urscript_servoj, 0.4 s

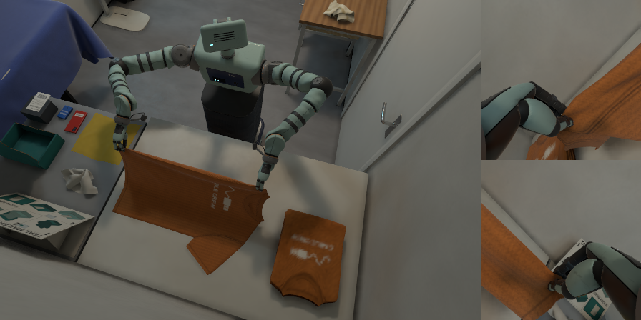R joints 71 79 -38 106 72 -73 69, 645 -310 219, 37 -1 -93, 93 0 37, 0, tips 13 30 104, 18 41 105, 3 40 105. L joints -40 137 51 98 73 -36 80, 643 308 220, 37 0 -93, -93 0 -37, 0, tips 15 -34 104, 18 -47 106, 4 -45 105. Torso joints 157. Base. Camera 1034 333 1315, -40 -11 -91, -28 96 1
servoj([1.2348, 1.3791, -0.6619, 1.8448, 1.2603, -1.2725, 1.2123]) # right
rq_move(255) # right
set_thumb([0.013, 0.030, 0.104]) # right
set_index([0.018, 0.041, 0.105]) # right
set_middle([0.003, 0.040, 0.105]) # right
servoj([-0.7030, 2.3854, 0.8977, 1.7053, 1.2687, -0.6366, 1.3917]) # left
rq_move(255) # left
set_thumb([0.015, -0.034, 0.104]) # left
set_index([0.018, -0.047, 0.106]) # left
set_middle([0.004, -0.045, 0.105]) # left
set_torso([0.157])
set_base([0.000, 0.000, 0.0000])

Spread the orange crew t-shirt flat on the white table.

servoj([1.1500, 1.4380, -0.6442, 1.9486, 1.2116, -1.2341, 1.2856]) # right
set_thumb([0.020, 0.071, 0.078]) # right
set_index([0.014, 0.013, 0.087]) # right
set_middle([0.005, 0.027, 0.096]) # right
servoj([-0.7127, 2.3254, 0.8981, 1.8213, 1.1316, -0.6826, 1.5228]) # left
set_thumb([0.019, -0.071, 0.079]) # left
set_index([0.015, -0.018, 0.088]) # left
set_middle([0.004, -0.030, 0.096]) # left
set_base([0.000, 0.000, 0.0002])
